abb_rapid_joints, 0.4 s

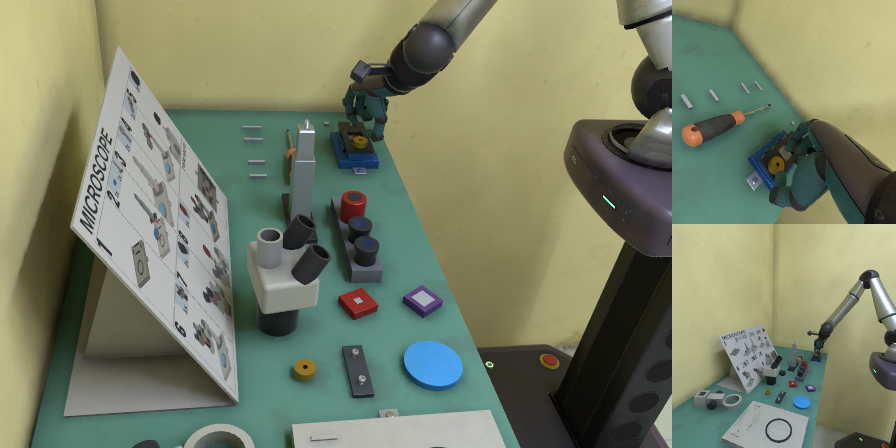R joints 46 36 29 118 84 -41 -54, 456 -233 70, 1 -2 -100, 38 -92 2, 18, tips 17 23 106, 17 70 108, 6 43 74, -10 40 66, -22 39 60. Torso joints 647. Base. Camera 727 803 637, -19 -79 -59, -98 16 10
MoveAbsJ [45.7,35.8,29.0,118.0,84.5,-40.8,-54.0], vmax, fine, tool0;
g_MoveTo 18.3;
Set_thumb [16.6,23.4,106.3];
Set_index [16.8,70.1,107.8];
Set_middle [6.2,43.4,74.2];
Set_ring [-9.7,40.5,66.2];
Set_little [-21.5,39.0,59.6];
Set_torso [647.1];
Set_base [0.0,0.0,0.0];

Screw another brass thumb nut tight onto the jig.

MoveAbsJ [46.9,23.5,38.1,118.0,102.5,-41.9,-75.8], vmax, fine, tool0;
g_MoveTo 18.2;
Set_thumb [16.6,23.6,106.6];
Set_index [16.8,70.2,107.8];
Set_middle [5.6,43.4,74.0];
Set_ring [-9.7,39.9,65.8];
Set_little [-21.4,39.1,59.6];
Set_base [-0.1,-0.1,0.0];
